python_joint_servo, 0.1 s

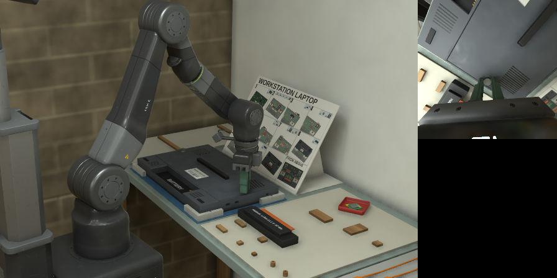R joints -4 36 95 0 48 59, 515 -34 53, 0 0 -100, 82 57 0, 17. Torso joints 480. Base. Camera -621 -1328 827, 58 74 -34, 79 -61 1
arm.servo_j([-0.069, 0.632, 1.664, -0.004, 0.845, 1.037])
arm.gripper.move(0.017)
torso.move(0.480)
base.move(0.000, 0.000, 0.000)

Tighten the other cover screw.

arm.servo_j([-0.066, 0.631, 1.667, 0.004, 0.838, 1.552])
arm.gripper.move(0.000)
